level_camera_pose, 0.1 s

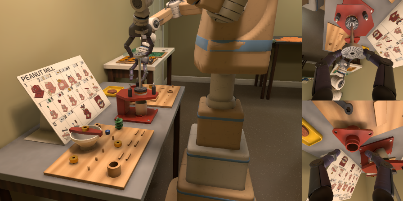R -88 352 1202, -29 91 -30, 72 0 -69, 64, tips 0 -40 146, 0 40 146. L -56 178 995, -10 90 43, -97 1 -25, 50, tips 0 33 145, 0 -34 146. Base. Camera 478, -1 37 93, 100 2 0
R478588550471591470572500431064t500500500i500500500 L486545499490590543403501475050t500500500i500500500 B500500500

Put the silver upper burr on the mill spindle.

L486547499490590543403501475035t500472491i500541484
